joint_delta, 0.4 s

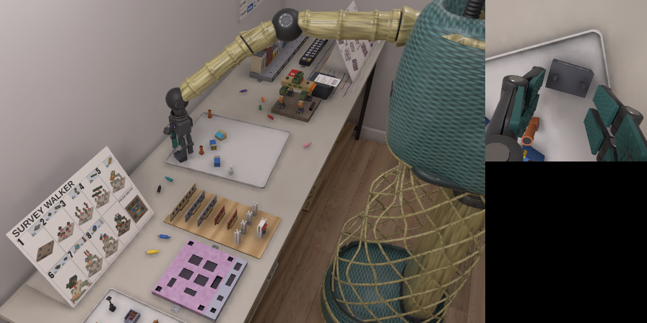R joints 90 -2 40 46 -51 -57 -20, 939 44 57, 0 0 -100, 83 -56 0, 58. Torso joints 797. Base. Camera 292 1290 1188, 23 -72 -66, -95 -30 1

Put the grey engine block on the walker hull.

R496499499495501500497500 B500500500
